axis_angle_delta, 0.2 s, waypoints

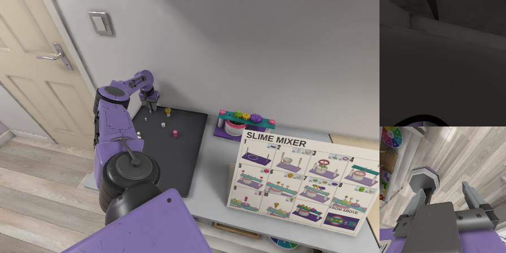R 347 -376 240, 0 0 -100, 0 -100 0, 94. L 308 820 20, 11 11 -99, 71 -70 0, 14. Base. Head 58 46. Camera 93 68 647, 37 59 -72, 85 -53 0

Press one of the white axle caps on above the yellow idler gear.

right position: 0.0 0.0 0.0
left position: 0.1 -0.2 1.4; rotation: -0.01 0.00 -1.00 0.5; gripper: 0.0
base: 0.0 0.0 0.0
head: -0.1 0.0
